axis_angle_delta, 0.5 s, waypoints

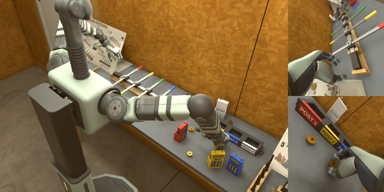R 451 -472 21, 1 0 -100, 99 -16 1, 19, tips 13 24 104, 20 56 105, 5 55 105, -8 34 52. L 520 361 130, 0 0 -100, -50 86 0, 35, tips 13 -16 104, 20 -63 105, 6 -64 106, -8 -34 56. Base. Camera -376 -762 1031, 55 53 -65, 68 -73 -2

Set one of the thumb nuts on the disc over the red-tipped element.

right position: 1.7 7.2 5.7; rotation: 0.00 0.00 1.00 34.2; gripper: 0.5; thumb: 0.1 0.8 -0.2; index: -0.1 -0.7 -0.1; middle: 0.0 -0.4 -0.1; ring: 0.0 0.0 -0.3
left position: 0.0 0.0 0.0; rotation: -0.91 -0.41 -0.04 0.1; gripper: 3.5; thumb: 0.0 -0.1 0.0; index: 0.0 0.0 0.0; middle: 0.0 0.0 0.0; ring: 0.0 0.0 0.0
base: 0.0 0.0 0.0
